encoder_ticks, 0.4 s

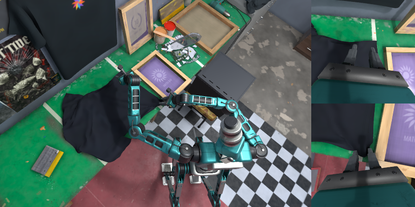R joints 95 -21 -91 61 -98 56 23, 437 301 52, 26 52 -81, 90 -44 0, 30. L joints 73 63 -37 73 -135 85 29, 565 594 173, 57 40 -72, 58 -82 0, 38. Torso joints 9. Camera -128 555 1319, 39 -15 -91, -5 -99 14
3127,1806,1012,2747,931,2686,2311,30,2880,2767,1628,2877,517,3018,2377,38,9

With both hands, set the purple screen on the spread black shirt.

3219,1893,1083,2878,976,2766,2354,30,2880,2767,1628,2878,517,3018,2377,38,9
